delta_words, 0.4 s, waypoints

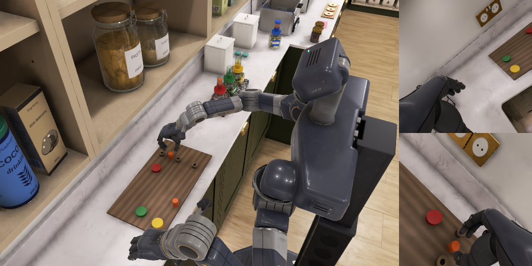R -126 973 955, 0 100 0, -96 0 26, 34, tips 15 22 125, 24 71 125, 6 71 125, -10 40 66, -21 39 59. L -102 788 386, 0 100 0, 90 0 -44, 96, tips 15 12 123, 21 -106 124, 4 -106 125, -13 -107 122, -28 -104 102. Base. Camera 1047, 0 68 73, 100 0 0

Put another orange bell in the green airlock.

R down 32 away 1 tipaway 0 close 2t500502500i500498500m500498500r500500500l500500499 L right 0
